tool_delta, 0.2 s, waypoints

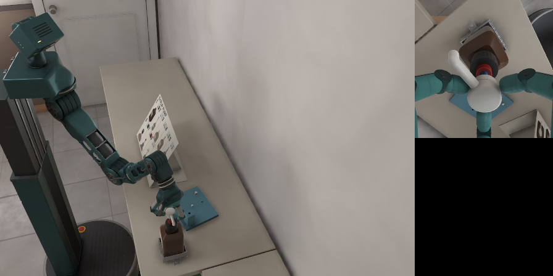R -100 1131 853, 0 100 1, -69 -1 73, 38, tips 0 -26 136, 24 14 137, -24 14 137. Base. Camera 1377, 2 66 75, 100 -3 0

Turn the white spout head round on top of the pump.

R500500503501500500501t500495500i499499500m502499500 B500500500
